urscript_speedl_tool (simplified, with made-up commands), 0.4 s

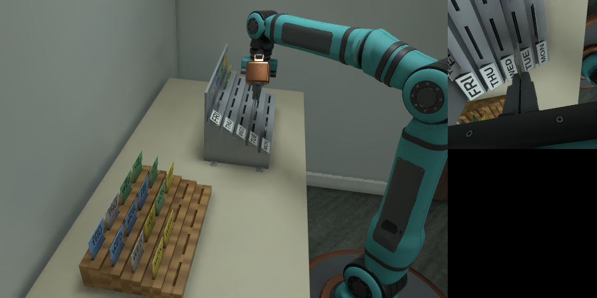R 129 575 1126, -2 99 -13, 99 0 -15, 0. Base. Camera 812, 2 58 82, 100 -4 0

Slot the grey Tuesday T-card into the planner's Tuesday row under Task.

speedl(in_tool([0.068, -0.002, 0.095, 0.00, 0.00, 0.00]), a=5)
rq_move(254)
set_base([0.000, 0.000, 0.000])
